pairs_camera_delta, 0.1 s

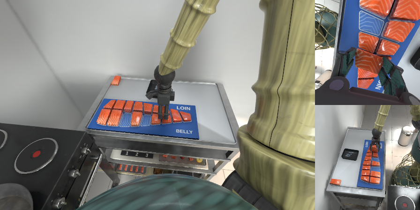R 33 32 702, 2 68 73, 10 -73 68, 70. Base. Head -23 46. Camera 617, 0 -69 -72

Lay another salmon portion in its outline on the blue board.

position x=-62 y=+9 z=-6 rotation rx=-0.1 ry=-0.5 rz=+0.4 grip=-3 | base forward=+0 left=+0 turn_left=+0.0 | head pan=-0.1 tilt=+0.0
